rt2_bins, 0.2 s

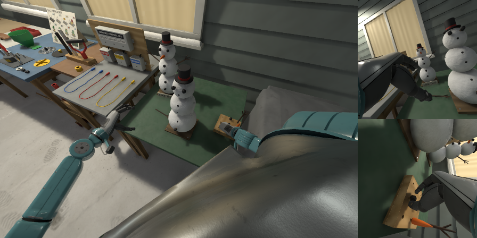R 277 -502 55, 14 -57 -81, 98 19 3, 15, tips 15 26 124, 16 69 125, 7 43 74. L 521 -37 239, 15 -74 -65, -67 40 -62, 85, tips 15 3 125, 21 -97 126, 4 -96 125. Base. Head -33 54. Camera 113 -40 701, 49 -32 -81, -55 -84 0

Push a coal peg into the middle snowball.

0 128 126 126 128 128 128 232 128 127 128 128 128 128 127 128 128 128 128 128 128 128 128 29 128 128 128 128 128 128 128 128 128 128 128 128 128 128
